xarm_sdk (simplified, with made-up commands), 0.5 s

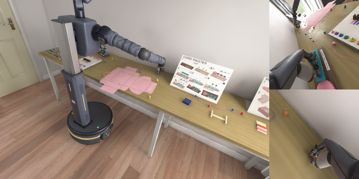R 515 -564 15, 0 0 -100, 97 26 0, 5, tips 15 36 124, 24 53 126, 6 57 126, -10 42 59, -22 40 54. L 559 259 61, 0 0 -100, 15 99 0, 22, tips 17 -28 124, 23 -66 125, 6 -65 124, -10 -43 56, -22 -42 51. Base. Camera -759 -957 723, 72 37 -59, 51 -86 8
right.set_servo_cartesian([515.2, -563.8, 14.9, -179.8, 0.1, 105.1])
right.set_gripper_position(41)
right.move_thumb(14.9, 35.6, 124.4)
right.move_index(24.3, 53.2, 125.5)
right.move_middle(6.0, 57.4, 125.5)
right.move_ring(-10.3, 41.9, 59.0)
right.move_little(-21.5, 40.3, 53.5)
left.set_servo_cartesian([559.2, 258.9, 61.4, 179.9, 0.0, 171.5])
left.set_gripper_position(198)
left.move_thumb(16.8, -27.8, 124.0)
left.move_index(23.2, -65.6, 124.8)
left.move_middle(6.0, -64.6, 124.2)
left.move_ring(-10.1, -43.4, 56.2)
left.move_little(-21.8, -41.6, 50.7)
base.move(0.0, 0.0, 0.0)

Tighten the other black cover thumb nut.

right.set_servo_cartesian([514.9, -564.0, 14.7, -179.8, 0.1, 105.2])
right.set_gripper_position(0)
right.move_thumb(15.7, 42.6, 122.5)
right.move_index(23.1, 50.5, 124.5)
right.move_middle(5.7, 53.4, 123.5)
right.move_ring(-9.6, 41.3, 59.7)
right.move_little(-21.1, 40.2, 53.4)
left.set_servo_cartesian([556.6, 260.7, 62.5, 179.4, 0.0, 219.9])
left.set_gripper_position(252)
left.move_thumb(16.2, -25.0, 124.1)
left.move_index(23.4, -68.4, 124.8)
left.move_middle(6.2, -68.4, 124.3)
left.move_ring(-10.0, -40.4, 61.9)
left.move_little(-21.9, -40.0, 55.3)
